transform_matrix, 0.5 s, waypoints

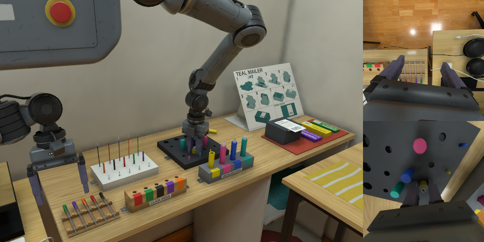R 271 -512 37, 0 0 -100, -78 -63 0, 27. L -11 -13 170, -24 -6 -97, 4 100 -7, 94. Base. Camera -661 -22 624, 83 -38 -40, -41 -91 2
right matrix: 0.628 -0.778 -0.001 0.271 -0.778 -0.628 0.001 -0.512 -0.002 0.000 -1.000 0.037; gripper: 0.027
left matrix: -0.971 0.041 -0.236 -0.011 0.056 0.997 -0.058 -0.013 0.232 -0.070 -0.970 0.170; gripper: 0.094
base: 0.000 0.000 0.000

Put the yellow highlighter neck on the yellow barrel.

right matrix: 0.634 -0.773 -0.008 0.269 -0.773 -0.634 0.004 -0.511 -0.009 0.004 -1.000 0.047; gripper: 0.012
left matrix: -0.971 0.043 -0.237 -0.011 0.058 0.997 -0.057 -0.013 0.234 -0.069 -0.970 0.170
